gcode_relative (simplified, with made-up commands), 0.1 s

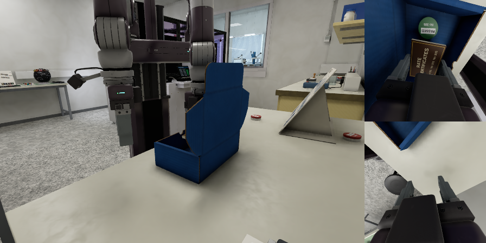R 380 -324 126, 0 0 -100, 97 -26 0, 64. L 404 -95 90, -1 2 -100, -97 -25 0, 73. Base. Camera 809 -464 283, -77 57 -28, 59 80 -2

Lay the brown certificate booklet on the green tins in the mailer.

T2 G91 G1 X0.6 Y0.6 Z-11.6 A0.0 B0.0 C0.0 S64.8
